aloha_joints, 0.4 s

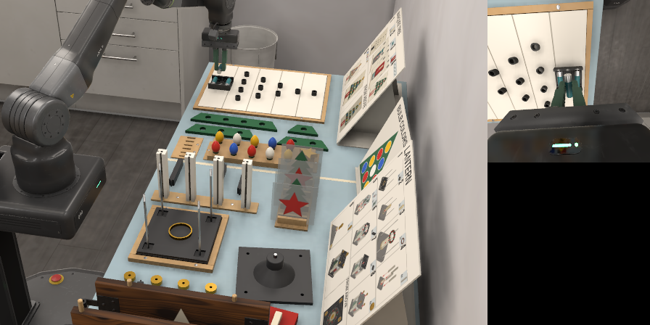R joints -67 63 44 0 74 155, 385 614 82, 0 -1 -100, -100 -4 0, 13. Torso joints 433. Base. Camera 764 -1254 1041, -13 81 -57, 98 17 2
[-1.178, 1.094, 0.760, 0.000, 1.296, 2.712, 0.11, 0.433, 0.000, 0.000, 0.000]

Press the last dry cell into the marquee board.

[-1.183, 1.134, 0.735, -0.002, 1.270, 2.761, 0.00, 0.433, 0.000, 0.000, 0.000]
